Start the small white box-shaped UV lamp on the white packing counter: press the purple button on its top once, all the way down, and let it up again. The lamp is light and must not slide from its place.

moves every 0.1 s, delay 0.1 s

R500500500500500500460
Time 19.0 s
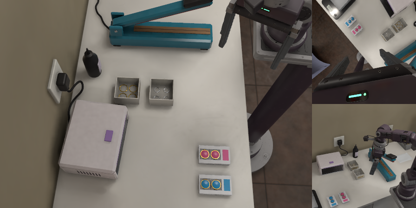C565 R551652350495599484413504549110e612576382

R496502499499500500460
R489504497498500501460
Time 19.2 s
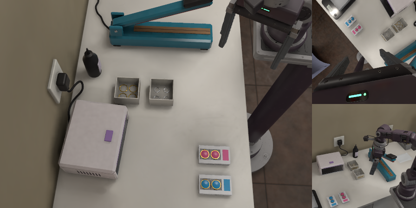C565 R551652350495599483413504549110e612576382

R476509493497500503500
R461515489494500504460
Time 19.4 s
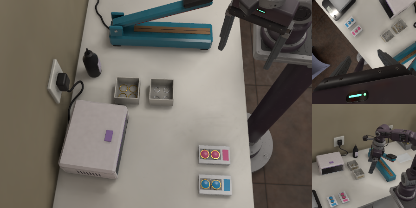C565 R548653349495598482413504548085e610575383

R452519487493500505460
R449520486492500506460
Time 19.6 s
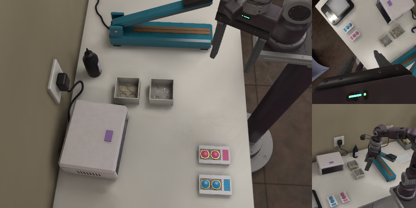C565 R540656347492597478413504548070e602574384

R449520485492500506460
R448521485492500506460
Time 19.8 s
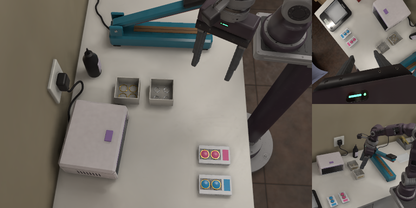C565 R530660344489596473412504548062e590573388

R449521485492500507460
R449521485491500507470
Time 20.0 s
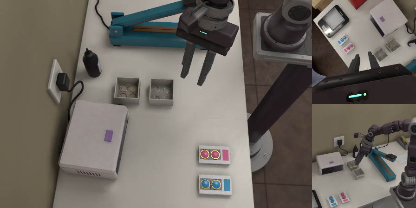C565 R519665340486594468412503548030e578574392

R449522485491500507500e454514499
R449522486492500506500e458516492
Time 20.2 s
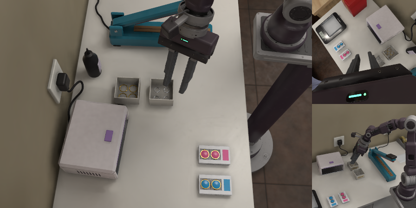C565 R509669337483591462412503547027e567576394

R450523487492500507500e459519491
R450524487492500507500
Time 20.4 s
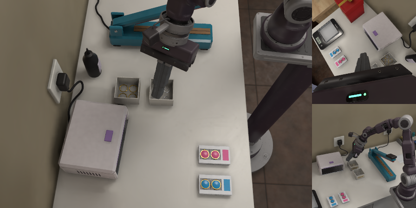C565 R499674334480588457412502547000e557580393

R454524488493500506500
R459522489494500505500
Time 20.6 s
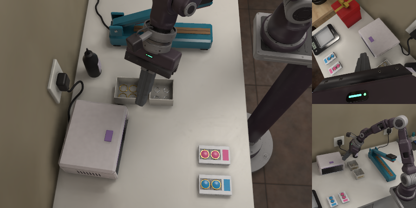C565 R489679331476585452411501546000e549584392

R468518493495500505500
R479512495496500504500
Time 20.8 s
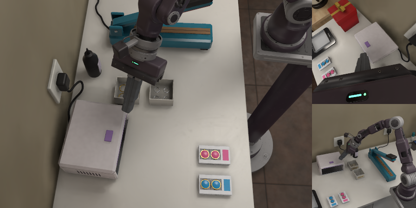C565 R481683329474582449411501546000e541590392

R489507498
R496503499499501501500
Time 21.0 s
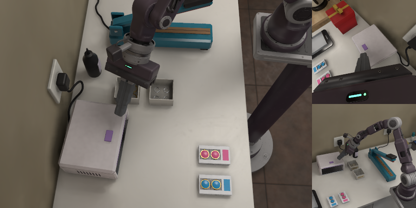C565 R478685328473580447411500546000e537593392

hold
hold
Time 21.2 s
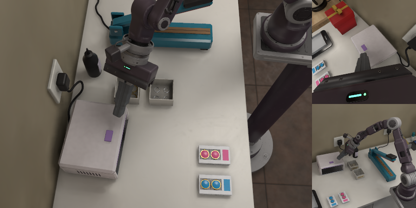C565 R477686328472580447411500546000e536594392

R499499499
R496499495
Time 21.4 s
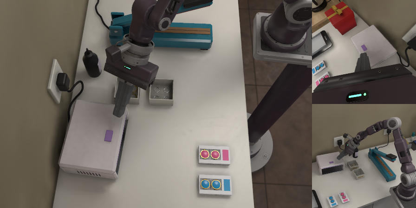C565 R477686328472580447411500547000e536594392

R493500489
R490500484
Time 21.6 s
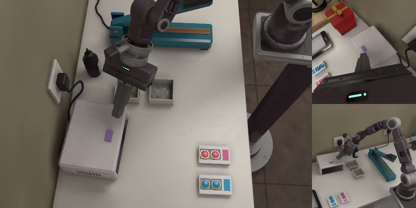C565 R476685327472580447411500547000e536594391

R488500481
R487502479
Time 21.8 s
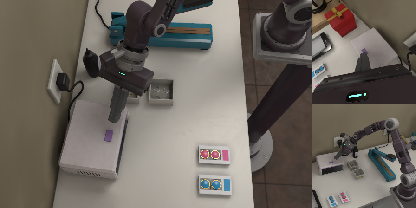C565 R474686323472580447411500546000e534595389

R488506480
R491514486
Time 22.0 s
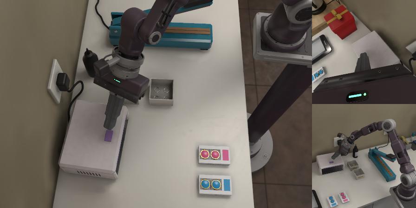C565 R472686319472580447411500546000e533597385

R495520492
R498523497
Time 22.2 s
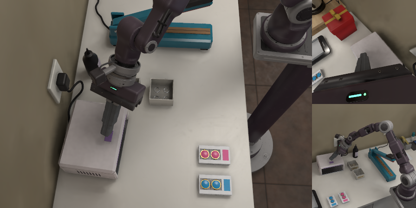C565 R470689316472580447411500546000e531600382

R500523500
R501515501
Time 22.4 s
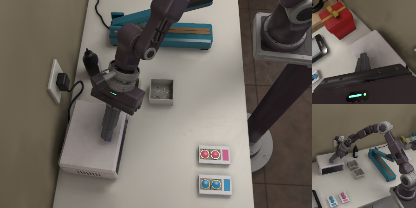C565 R470694316472580447411500547000e529602381

R501510501
hold
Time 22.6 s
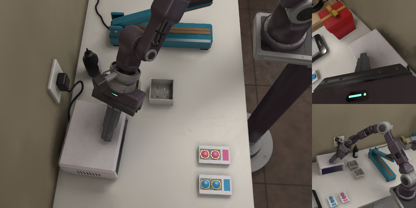C565 R470695316471579446411499547000e528603381

hold
R501500501
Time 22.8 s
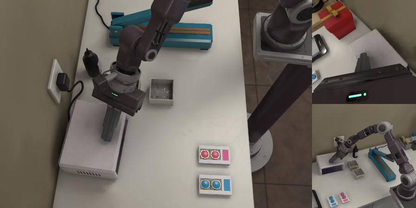C565 R470695316471579446411499547000e528603381

R501490501501500499540
R502479503501500499540
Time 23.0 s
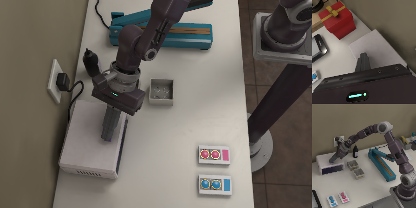C565 R470694316472579446411500547000e528603381

R503467505501500500540
R505461509500500500540
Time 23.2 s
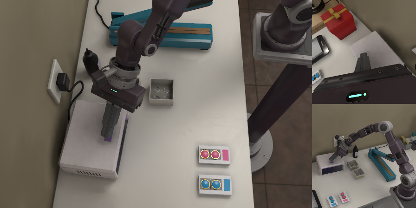C565 R470689317472580447411500547010e530601381

R506460511500500500540
R506467511500500500540
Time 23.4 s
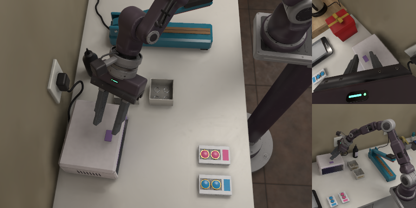C565 R471681319471580447412500547050e534596383

R505474508500500500540
R502486505500499499530
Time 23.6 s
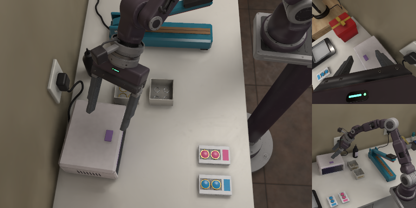C565 R473674321471580447412499547090e538593386

hold
R500500500500500500500
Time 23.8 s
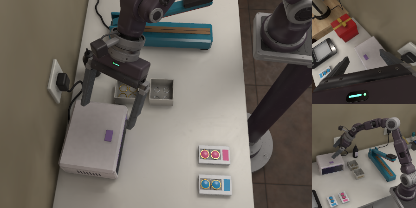C565 R473672322472580447411500546110e539591387

hold
hold
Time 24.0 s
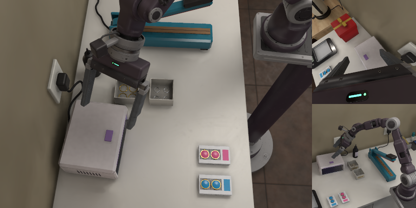C565 R473672322472580447411500546110e539591387

hold
hold
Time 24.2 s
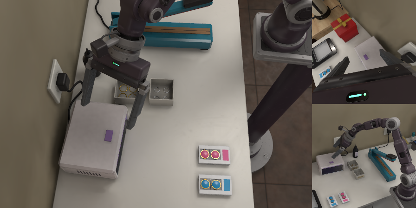C565 R473672322472580447411500546110e539591387

hold
hold
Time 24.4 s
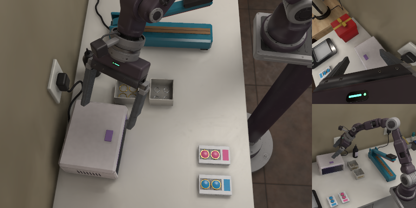C565 R473672322472580447411500546110e539591387

hold
hold
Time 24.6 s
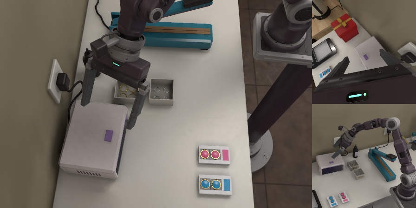C565 R473672322472580447411500546110e539591387

hold
hold
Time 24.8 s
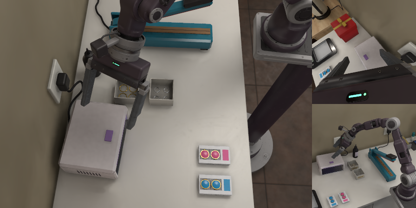C565 R473672322472580447411500546110e539591387

hold
hold
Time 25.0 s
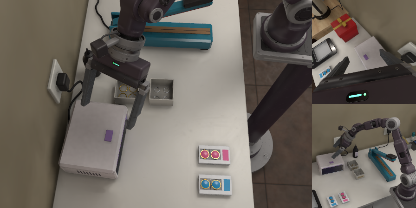C565 R473672322472580447411500546110e539591387

hold
hold
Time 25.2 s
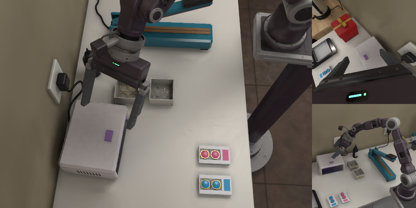C565 R473672322472580447411500546110e539591387

hold
hold
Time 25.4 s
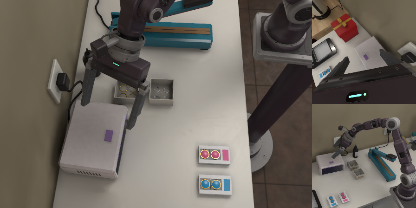C565 R473672322472580447411500546110e539591387

done
